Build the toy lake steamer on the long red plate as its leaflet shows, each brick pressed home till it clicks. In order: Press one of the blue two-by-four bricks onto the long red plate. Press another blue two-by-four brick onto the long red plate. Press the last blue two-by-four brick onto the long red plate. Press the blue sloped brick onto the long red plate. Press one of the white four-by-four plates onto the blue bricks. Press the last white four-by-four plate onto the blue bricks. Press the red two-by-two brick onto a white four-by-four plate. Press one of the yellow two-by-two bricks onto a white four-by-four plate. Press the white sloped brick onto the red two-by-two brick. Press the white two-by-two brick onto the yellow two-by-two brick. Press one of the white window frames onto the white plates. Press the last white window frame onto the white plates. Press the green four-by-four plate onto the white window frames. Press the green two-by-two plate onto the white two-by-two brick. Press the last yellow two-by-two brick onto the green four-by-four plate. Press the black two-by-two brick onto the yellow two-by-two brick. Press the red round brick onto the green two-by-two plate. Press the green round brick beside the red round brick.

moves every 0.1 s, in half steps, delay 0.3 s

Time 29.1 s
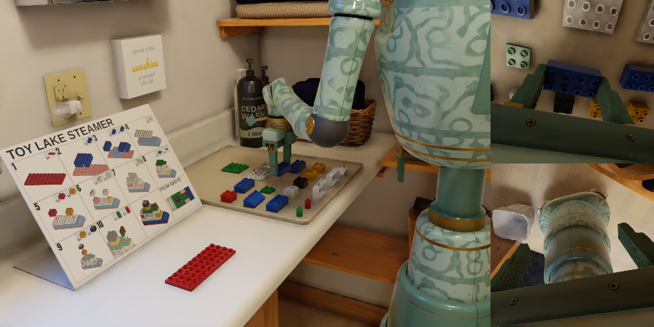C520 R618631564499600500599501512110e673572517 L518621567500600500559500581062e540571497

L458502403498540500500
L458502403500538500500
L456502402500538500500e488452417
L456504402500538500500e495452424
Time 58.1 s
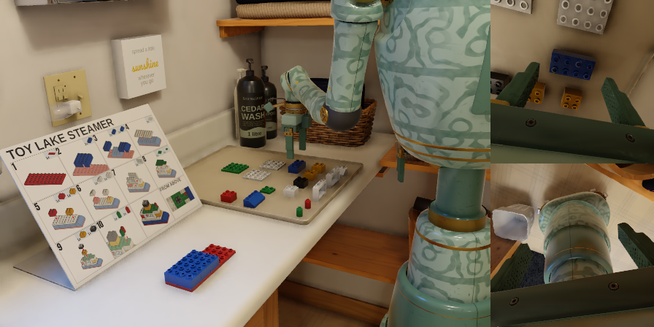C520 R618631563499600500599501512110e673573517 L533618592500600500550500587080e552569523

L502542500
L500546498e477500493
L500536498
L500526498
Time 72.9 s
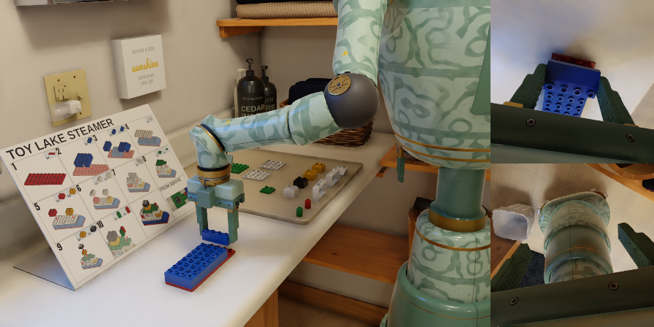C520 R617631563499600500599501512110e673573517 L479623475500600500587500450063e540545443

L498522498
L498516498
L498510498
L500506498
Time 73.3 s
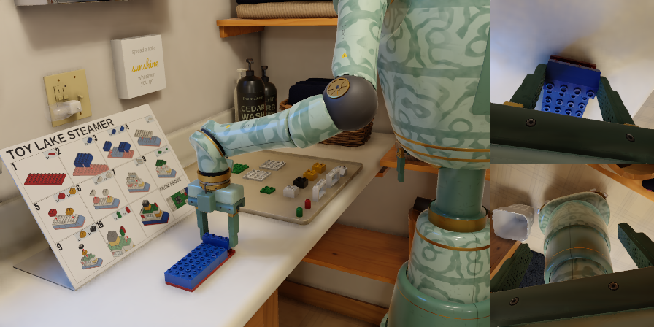C520 R618631563499600500599501512110e673573517 L479626475500600499587499450063e540546444

L500504500
L500504500
L500508500
L500512500e505510509
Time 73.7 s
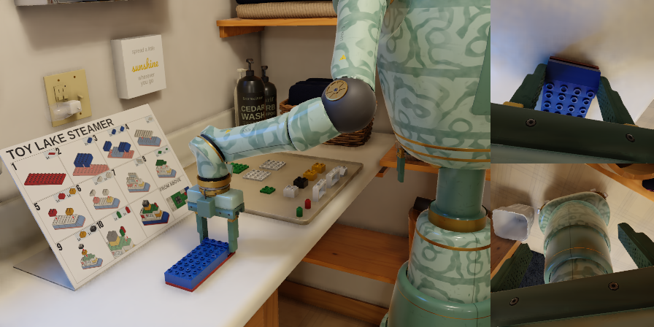C520 R618631563499600500599501512110e673573517 L479628474500600499587500450063e539547445

L500518500
L500522500
L500524500
L500522500
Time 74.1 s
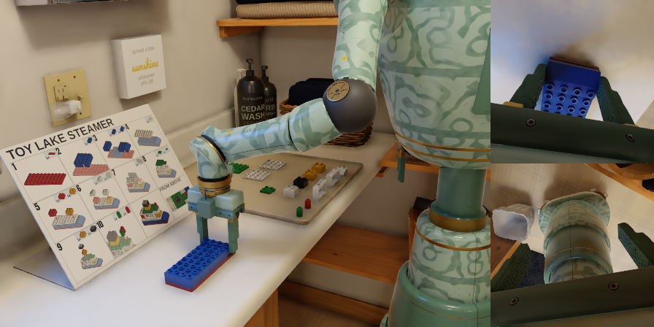C520 R618631563499600500599501512110e673572517 L479628474500600499587500450063e540548446

hold
L500520500
L500512500
L500504500
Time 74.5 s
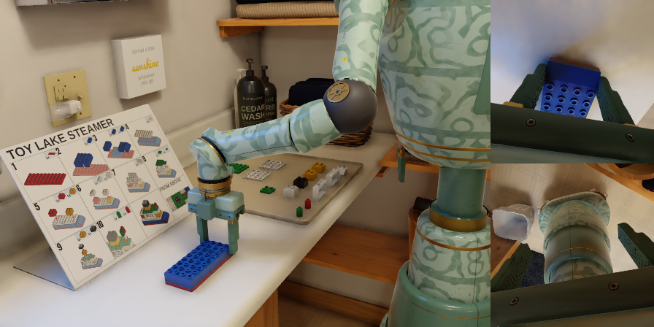C520 R618631563499600500599501512110e673573517 L479629474500600500587500450063e540548446

L500502500
hold
hold
L502502502500500500512
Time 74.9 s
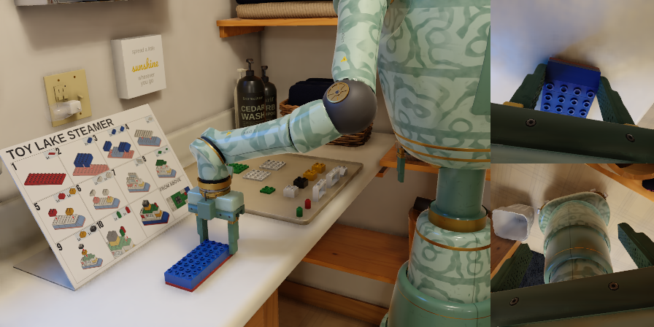C520 R618631563499600500599501512110e673573517 L479629474500600500587500450063e540548445

hold
hold
L498500500
L500486500
L500464500
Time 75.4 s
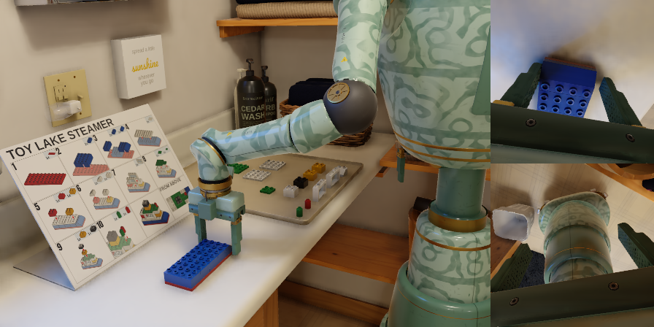C520 R617631563499600500599501512110e673573517 L479629475500600500587500450075e540548446

L504452517500492500500
L510452544500478500500e498498498
L514464569500468498500e494512513
L518478582500464498500e488522525
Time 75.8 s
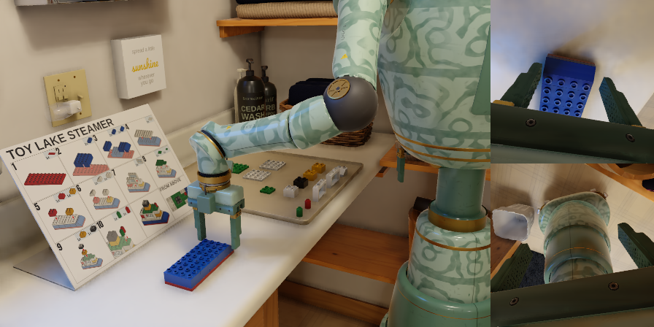C520 R618631563499600500599501512110e673573517 L479623476500600499588500452075e540545443

L519490590500462500500e487528532
L519496590500462500500e486534540
L519496590500462498500e485536546
L519496590500462498500
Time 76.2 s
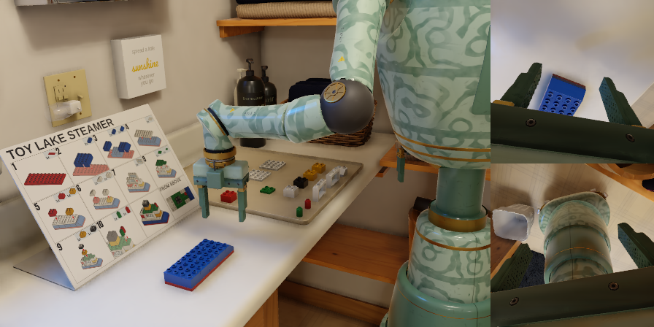C520 R618631563499600500599501512110e673573517 L483618493500600499597500476075e538549448

L519496592500462500500
L519496592500460500500
L519496590502460500500e494536566
L519498590502462500500e500536571
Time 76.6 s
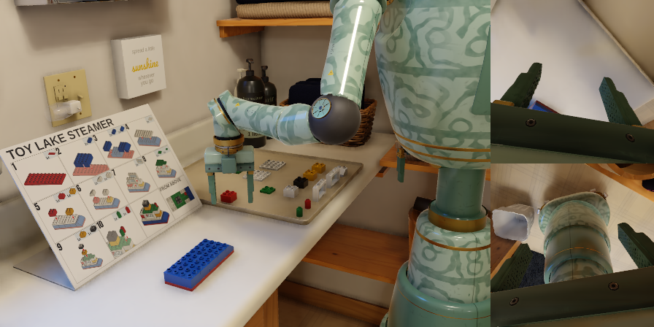C520 R618631563499600500599501512110e673573517 L487617510500600499600500501075e536555455

L519498590500462498500e499534575
L519496590500462498500e500530579
L519496590500462500500e506526582
L521496590500462500500e510522584
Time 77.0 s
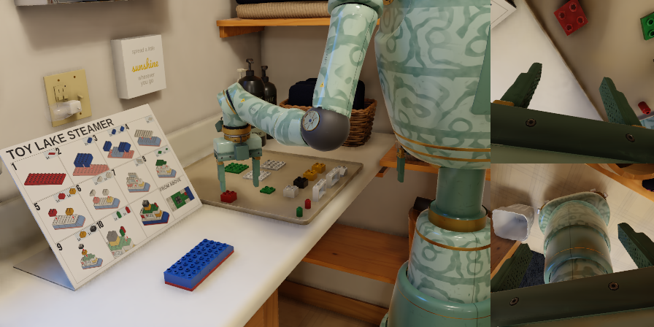C520 R618631563499600500599501512110e673572517 L491617529500600500595500530075e534563469

L521496588500462500500e512518585
L519496588500462500500e514514585
L519498590502462500500e515508587
L519496590502462500500
